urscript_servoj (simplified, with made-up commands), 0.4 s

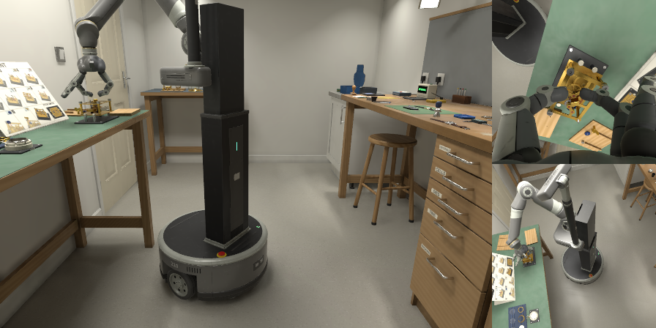R joints -11 34 47 117 -50 51 11, 359 365 998, 0 0 -100, 55 84 0, 18, tips 0 -22 157, 30 122 160, 0 20 160, -30 124 157. Torso joints 843. Base. Camera -1026 1202 1130, 53 -79 -30, -83 -56 0
servoj([-0.1981, 0.5889, 0.8241, 2.0504, -0.8665, 0.8923, 0.1870])
rq_move(224)
set_thumb([0.000, -0.022, 0.157])
set_index([0.030, 0.122, 0.160])
set_middle([0.000, 0.020, 0.160])
set_ring([-0.030, 0.124, 0.157])
set_torso([0.843])
set_base([0.000, 0.000, 0.0000])

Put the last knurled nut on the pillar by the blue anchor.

servoj([-0.1142, 0.6135, 0.7058, 1.9320, -0.8014, 0.9131, 0.3418])
rq_move(225)
set_thumb([0.000, -0.022, 0.158])
set_index([0.030, 0.126, 0.156])
set_middle([0.000, 0.019, 0.159])
set_ring([-0.030, 0.124, 0.158])
set_base([0.000, 0.000, -0.0001])
